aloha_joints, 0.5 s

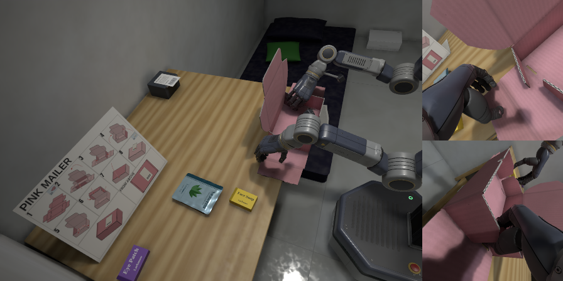R joints 21 27 -21 75 51 -76 -99, 564 -133 800, 45 6 -89, 2 100 7, 0, tips 20 42 122, 20 54 126, 5 50 124, -12 46 120, -27 47 109. L joints -6 31 10 81 3 -79 -15, 579 183 830, -7 1 -100, -98 19 7, 43, tips 15 -18 124, 21 -75 125, 4 -75 125, -12 -77 121, -28 -79 109. Torso joints 565. Base. Camera 474 750 1613, 34 -56 -76, -91 -38 -14
[-0.099, 0.533, 0.169, 1.416, 0.058, -1.386, -0.254, 0.45, 0.015, -0.018, 0.124, 0.021, -0.075, 0.125, 0.004, -0.075, 0.125, -0.012, -0.077, 0.121, -0.028, -0.079, 0.109, 0.365, 0.475, -0.364, 1.302, 0.899, -1.326, -1.732, 0.00, 0.020, 0.042, 0.122, 0.020, 0.054, 0.126, 0.005, 0.050, 0.124, -0.012, 0.046, 0.120, -0.027, 0.047, 0.109, 0.565, 0.000, 0.000, 0.000]

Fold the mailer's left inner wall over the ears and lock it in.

[-0.119, 0.443, 0.142, 1.550, 0.208, -1.403, -0.424, 0.45, 0.015, -0.017, 0.124, 0.021, -0.077, 0.125, 0.004, -0.076, 0.125, -0.012, -0.077, 0.121, -0.028, -0.079, 0.109, 0.359, 0.470, -0.370, 1.257, 0.884, -1.311, -1.743, 0.00, 0.020, 0.074, 0.104, 0.019, 0.030, 0.115, 0.005, 0.041, 0.120, -0.011, 0.045, 0.119, -0.027, 0.048, 0.109, 0.564, 0.000, 0.000, 0.000]
